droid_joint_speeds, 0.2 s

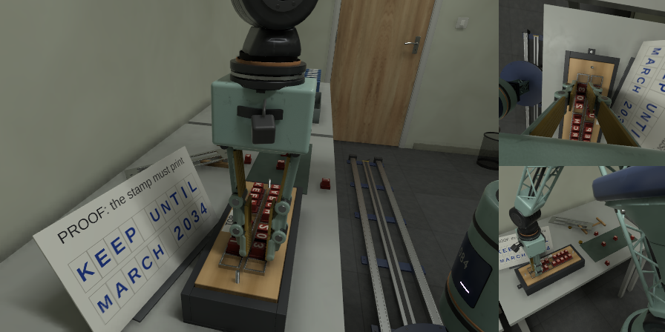R joints -24 26 125 1 29 -67, 572 246 103, 0 1 -100, 100 0 0, 27. Torso joints 37. Base. Camera 512 624 413, 18 -88 -43, -98 -21 3

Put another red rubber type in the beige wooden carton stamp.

[0.00, 0.00, 0.00, 0.00, 0.00, 0.00, 0.81, 0.000, 0.000, 0.000, 0.00]
